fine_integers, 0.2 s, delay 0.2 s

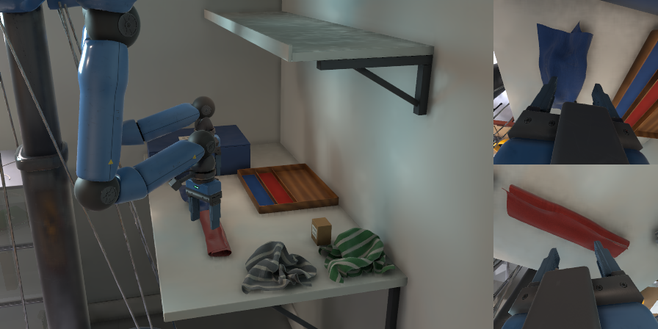R 284 -99 60, 0 0 -100, 51 -86 0, 69. L 362 216 77, 0 0 -100, 100 -7 0, 69. Base. Camera 14 -1373 709, 28 89 -35, 95 -30 -1
28363,-9947,5989,30290,8308,32,6917,36220,21586,7693,23026,21366,-1,6915,0,0,0

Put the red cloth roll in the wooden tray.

29153,-12321,5952,28744,12744,14,7072,35237,15981,7223,23034,21360,3,6965,11,9,2
